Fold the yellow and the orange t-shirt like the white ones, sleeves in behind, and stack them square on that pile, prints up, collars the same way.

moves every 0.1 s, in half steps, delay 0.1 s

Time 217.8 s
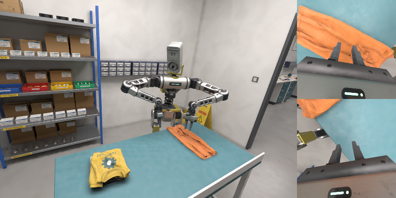C519 R538659533515599493514491401034e462578539 L597659523488596476438512578033e670583550

R507504502 L475502535506532494500
R506504503 L475502538504532496500
R507504504 L475500538504532496500
R507504504 L475500538506532494500
R506504503 L475502535506534494500
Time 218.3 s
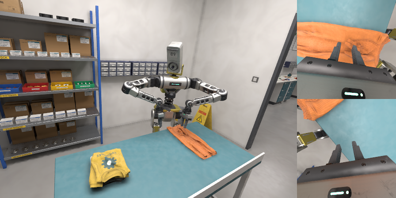C519 R540660534515599493514491401034e464580537 L589660535487598485469511594033e663582546

R506502503 L477502533504530496500
L485500522503518497500
R501500501
hold
hold
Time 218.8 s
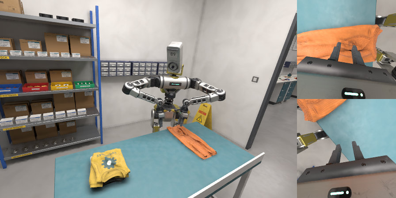C519 R541660534515599493514491401034e465580536 L585660541488599490487508599033e660582544

B498500504
B491500516
B482499533
R503498503 B474499548
L503500503 B469499559
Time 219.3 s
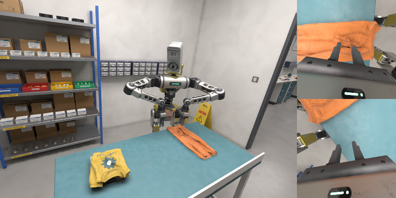C519 R547660539515599495523491403034e471580534 L590660549489599489477508597033e665582559

B466498565
B465498565
B468498560
B473498551
R500502497 B480499538
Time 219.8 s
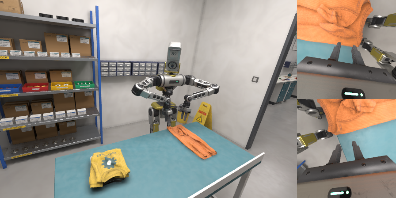C519 R559660553516599498543491410034e485580531 L600660572491599486457509590033e670582594

B489500522
L499500499
R499500499 L499500496
hold
hold
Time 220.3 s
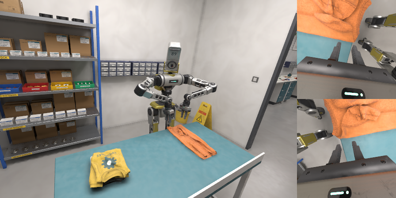C519 R561660556516599499548491413034e490580531 L601660577492599486452508587033e670582607

hold
hold
hold
R503522509501500501500 L496522504501500499500
R507544516501500504500 L490544507504500499503
R507552516 L489554508
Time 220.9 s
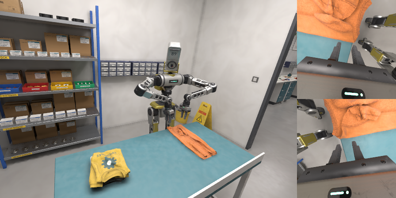C519 R562662557516599499548492413034e491581531 L601662578492599487452508587033e669583606

R507550516500500503503 L489552508503498500500
R507550519501500504500 L487552510504498499500
R507552516 L489550508
R504550510501500501500 L494550506
R501544504 L497546503
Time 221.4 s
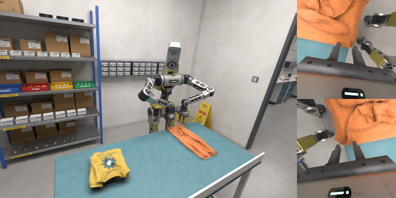C519 R564676561512599500548494412037e500591530 L597676580493599490451505587036e665593604

R500530500 L499530501
R499518499 L500516500
R500510500500498500497 L501510499
R501508499500498500509 L501510499
R501506499500500500500 L501506499
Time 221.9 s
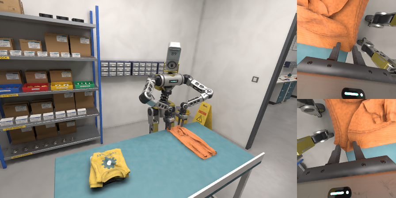C519 R564684562512599501549495413034e502595531 L597684580493599490452506587036e663598605

R502504496500502500492 L503504497501500499492e497494494
R503504494 L504504493
R503504494501500501496 L504504493501500501490
R502504493 L503504494500500500496
R502504493500500500494 L503504494500500500497
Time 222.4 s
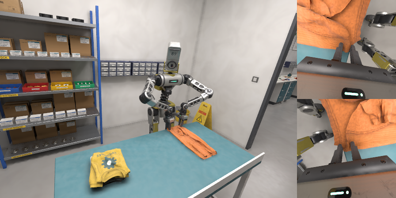C519 R565684561512599500548495413025e502595530 L598684579493599490452505587022e663597604

R502504493e506494497 L504504493
R503504494501500501495 L504504496500500500493
R504504493 L506504494
R502504493500500500495 L504504493500500500496
R502504493 L504504493
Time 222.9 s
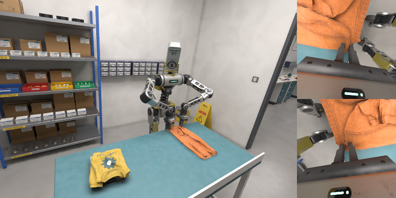C519 R565684560511599501549495413014e503594530 L598684578493599490452506588014e663597604

R500504494 L503504494
hold
hold
R500504497500500500497 L501504499501498499496
hold
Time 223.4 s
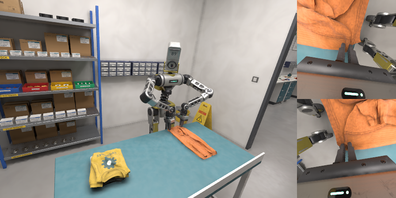C519 R566684559512599500549495413010e503594530 L599684577493599490452506588010e663597604

L501504499501500501500
hold
hold
R500506497500502500490
hold
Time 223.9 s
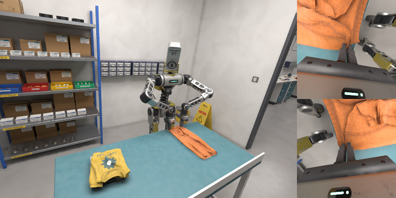C519 R566684559512599500549494413005e503594530 L599684577493599490452505587005e663597604

hold
hold
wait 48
R500492494 L503492497
R503480492 L504480493
R504474490 L506474492
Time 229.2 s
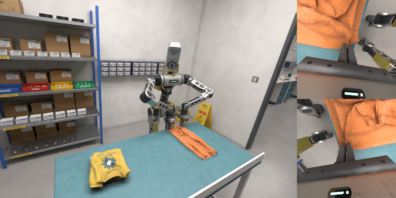C519 R566683558512599500548494413005e503593530 L599683577493599490452505587004e663596604

R506470492 L506470492
R509456486497500500500 L510456485497500497500
R513444479496500498500 L513442479494500497500
R515438478494500497500 L516438479494500497500
R516438479494500497500 L517438478494500497500e510454502
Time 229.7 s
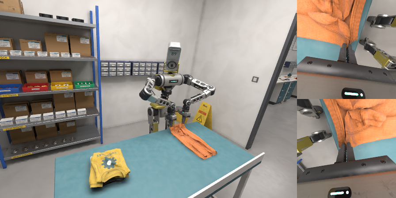C519 R569669553513599498548491413005e501585529 L602669572495599487452509587004e667587604

R517438478494500497500 L517438478494500497500e507452502
R516438476494500497500 L516438476494500497500
R516438476493500496500 L517438478493500496500
R516438476493500496500 L517438478493500496500
R515436478494500497500e499460501 L516438476494500497500
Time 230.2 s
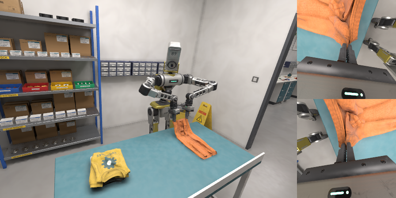C519 R573652547517598492547484413004e499576528 L607652566498598481452516587004e669575606

R516438479494500497500 L516438476496500496500
R517438478494500497500 L517438478496500496500
R516438476493500498500 L517438478494500497500
R516438476494500497500 L516438476493500496500e501458510
R516438479493500496500 L517438478493500496500
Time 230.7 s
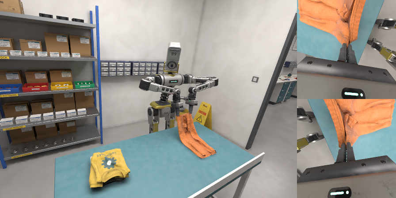C519 R577636542519597487547479414004e499568529 L611636560501597477453521586004e671567609

R515438478493500496500 L515438478494500497500
R515438478494500497500 L516438479494500497500
R513440485493500498500 L514440486493500496500
R511442495492500497500e501470504 L510442493493500496500
R510444499492500494500e501468507 L509444497493500496500
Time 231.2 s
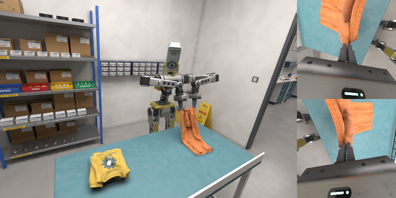C519 R581619537522596481546473416004e499561530 L615619555504596471454528584004e671558612

R509444497493500496500 L510444499493500496500
R510444496493500496500 L509444497493500496500
R510444496493500496500 L510444496493500496500
R509444497492500497500 L510444496493500496500
R509444497492500497500 L510444499493500496500e498472518
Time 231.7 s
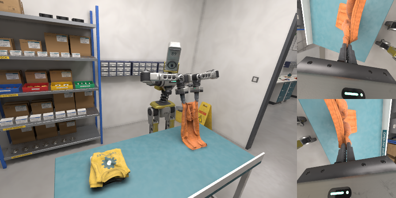C519 R584603536526593475545465418004e499553532 L618603554508593464455535582004e671551616

R509444497493502496500 L510444499493502496500e498472518
R509444497493502496500 L510444496493502496500e500476517
R510444496492500497500 L510444496493500496500e498478516
R510444496492500497500 L509444497492498497500e497480514
R509444497493500496500 L509444497492500497500e495478515
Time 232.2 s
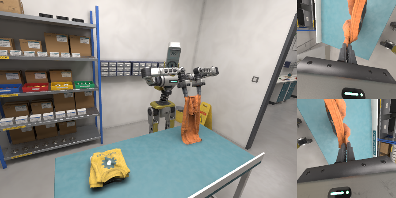C519 R586588535529590468543458420004e501547534 L620588554511590458457542580004e671544620

R510444499492500494500 L510444496493500496500
R509444497492500494500e504474513 L510444496493500496500
R509444497493500496500e505472514 L509444497493500496500
R509442497492500497500 L510444499493500496500
R509442497492500497500 L510444499493500496500
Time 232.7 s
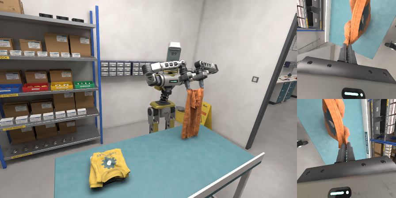C519 R589572535533586462541451423004e502540537 L623572553514587452459549577004e670538624

R509444497493500496500 L510444496493500496500
R510446499493500496500 L509446497493500496500
R507456499493500496500 L507454499493500496500
R506464500494500497500 L506464500494500497500
R504468502496500498500 L504468502496500498500
